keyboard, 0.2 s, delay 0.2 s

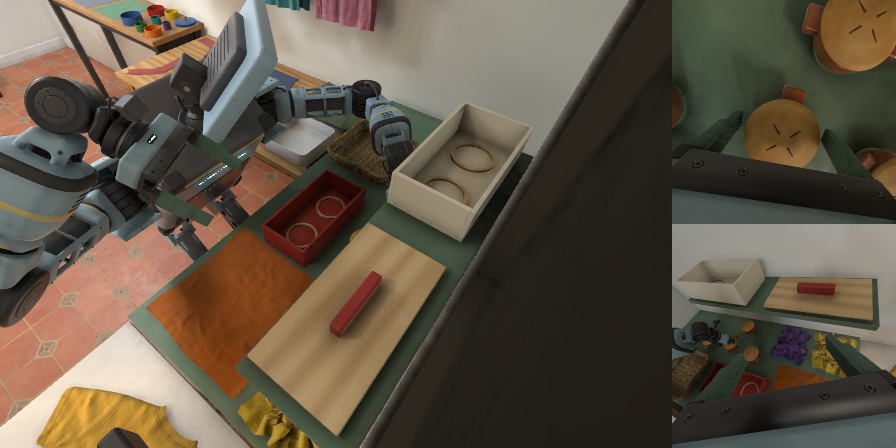R -174 366 368, 81 57 -13, -16 1 -99, 110. L 220 778 679, 21 97 -14, -54 -1 -84, 110. Base. Camera 817, 1 78 63, 100 -1 0

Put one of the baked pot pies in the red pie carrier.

-
